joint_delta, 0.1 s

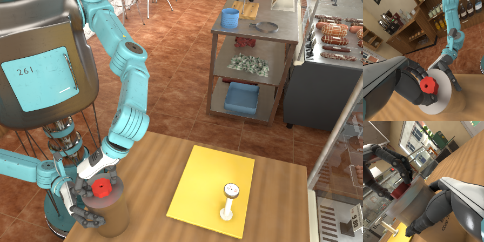R joints 21 13 -48 78 93 26 19, 558 -16 115, 58 81 -3, 81 -58 0, 96, tips 15 -11 123, 21 104 124, 4 103 125. L joints 79 0 -65 37 95 -78 -70, 560 -15 191, 0 0 -100, 17 99 0, 48, tips 17 -10 125, 25 -73 126, 6 -74 125. Torso joints 363. Base. Camera 1025 -96 799, -60 45 -67, 60 80 1

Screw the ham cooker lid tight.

R501499501498503498498489t502534504i499480504m500484500 L477575467662463593707511t499506500i500488500m500491500
